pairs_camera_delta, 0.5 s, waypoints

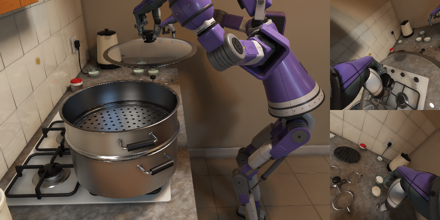R 8 -384 1603, 3 89 46, -94 -14 32, 56, tips 15 11 124, 24 81 126, 7 83 125, -10 40 66. L -56 -259 1006, 3 89 46, 81 25 -53, 25, tips 15 -24 124, 24 -67 125, 7 -62 126, -10 -43 56. Base. Camera 621, -3 -89 -46

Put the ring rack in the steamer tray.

R: position x=-41 y=+94 z=-56 rotation rx=-0.1 ry=-0.1 rz=+0.2 grip=-8 thumb thumb_x=+0 thumb_y=+6 thumb_z=+0 index index_x=+0 index_y=-4 index_z=+0 middle middle_x=+0 middle_y=-4 middle_z=+0 ring ring_x=+1 ring_y=+0 ring_z=+0 | L: position x=+1 y=-3 z=-1 rotation rx=+0.1 ry=+0.0 rz=+0.1 grip=-15 thumb thumb_x=+0 thumb_y=-12 thumb_z=-3 index index_x=-1 index_y=+6 index_z=-1 middle middle_x=+0 middle_y=+6 middle_z=-2 ring ring_x=+0 ring_y=+0 ring_z=+0
